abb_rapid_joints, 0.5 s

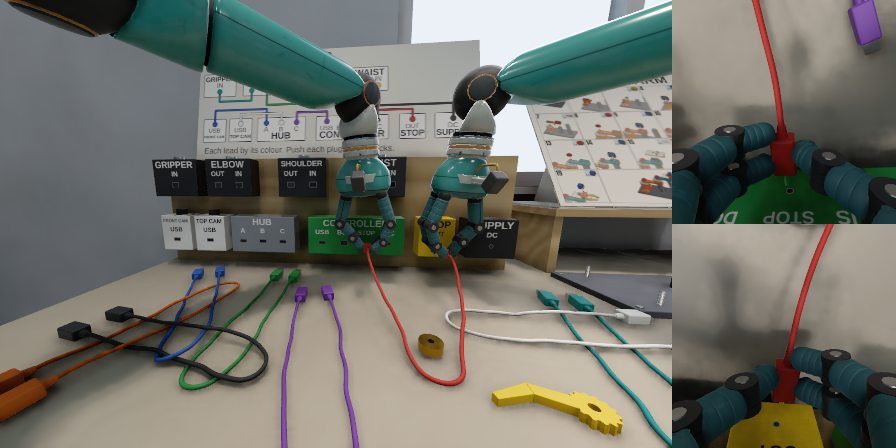R joints 107 82 -80 108 95 -75 -36, 524 -263 68, 12 6 -99, 6 100 7, 7, tips 0 -12 145, 12 12 146, -12 13 147. L joints 126 17 -88 56 104 -75 -49, 566 -134 70, 7 -11 -99, 41 91 -7, 10, tips 0 13 145, 12 -14 146, -12 -13 146. Torso joints 387. Base. Head -9 9. Camera 187 -15 169, 97 -16 -16, -16 -99 0
T_ROB_R: MoveAbsJ [106.9,81.6,-79.6,107.8,94.6,-75.0,-35.7], vmax, fine, tool0;
T_ROB_R: g_MoveTo 7.2;
T_ROB_R: Set_thumb [0.0,-11.6,144.6];
T_ROB_R: Set_index [11.5,12.2,145.5];
T_ROB_R: Set_middle [-11.5,13.3,146.9];
T_ROB_L: MoveAbsJ [125.5,16.6,-88.5,55.7,103.7,-75.5,-49.4], vmax, fine, tool0;
T_ROB_L: g_MoveTo 9.6;
T_ROB_L: Set_thumb [0.0,13.5,144.8];
T_ROB_L: Set_index [11.5,-13.9,146.0];
T_ROB_L: Set_middle [-11.5,-12.5,146.3];
Set_torso [386.9];
Set_base [0.0,0.0,0.0];
Set_head [-9.4,9.2];

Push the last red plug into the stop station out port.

T_ROB_R: MoveAbsJ [107.0,80.3,-79.2,104.1,95.6,-75.9,-38.7], vmax, fine, tool0;
T_ROB_R: g_MoveTo 0.0;
T_ROB_R: Set_thumb [0.0,13.0,130.8];
T_ROB_R: Set_index [11.5,-6.5,136.7];
T_ROB_R: Set_middle [-11.5,-9.9,135.7];
T_ROB_L: MoveAbsJ [125.3,14.7,-88.0,51.1,104.2,-76.7,-51.4], vmax, fine, tool0;
T_ROB_L: g_MoveTo 0.0;
T_ROB_L: Set_thumb [0.0,-5.2,136.2];
T_ROB_L: Set_index [11.5,1.2,139.9];
T_ROB_L: Set_middle [-11.5,3.3,140.1];
